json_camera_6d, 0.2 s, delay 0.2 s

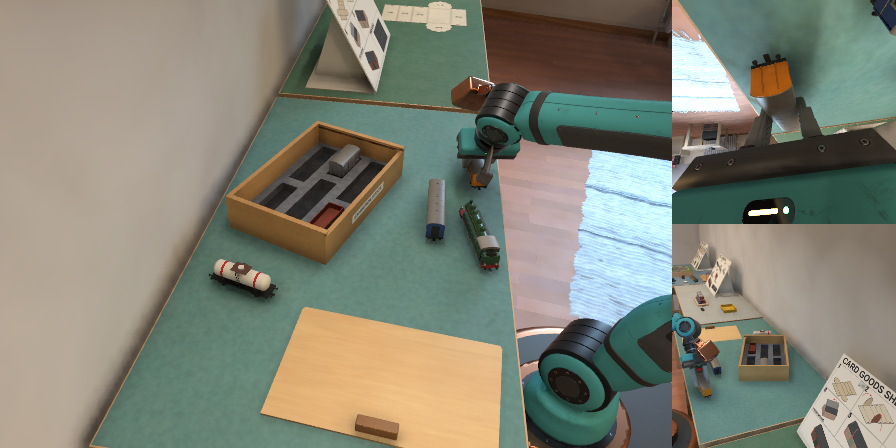R 294 -130 1190, 1 26 97, -100 -2 1, 33. Camera 684, 1 -78 -63
{"arm": {"position": [0.294, -0.130, 1.190], "rotation": [-0.023, 0.965, -0.261, -1.000, -0.020, 0.014], "gripper": 0.033}}

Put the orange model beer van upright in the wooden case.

{"arm": {"position": [0.283, -0.191, 1.140], "rotation": [-0.034, 0.965, -0.261, -0.999, -0.029, 0.023], "gripper": 0.000}}
